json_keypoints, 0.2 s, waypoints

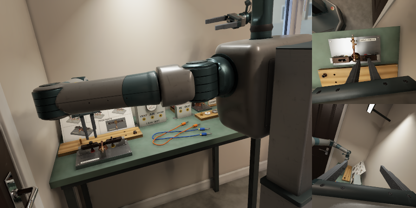R 549 -245 562, 34 94 -7, 91 -30 28, 128. L 576 514 104, 0 0 -100, 10 99 0, 28. Base. Camera -408 618 546, 85 -41 -32, -46 -88 -10
{"right": {"points": [508.9, -357.6, 570.7, 481.8, -222.4, 541.5, 616.5, -267.4, 582.8]}, "left": {"points": [576.3, 514.3, 223.8, 578.6, 538.0, 103.8, 573.7, 490.5, 103.8]}, "base": [0.0, 0.0, 0.000]}

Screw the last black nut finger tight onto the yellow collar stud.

{"right": {"points": [509.1, -358.0, 570.5, 482.1, -222.7, 541.3, 616.8, -267.8, 582.7]}, "left": {"points": [596.7, 424.6, 223.8, 573.1, 437.3, 103.8, 620.3, 411.5, 103.8]}, "base": [0.1, 0.0, 0.000]}
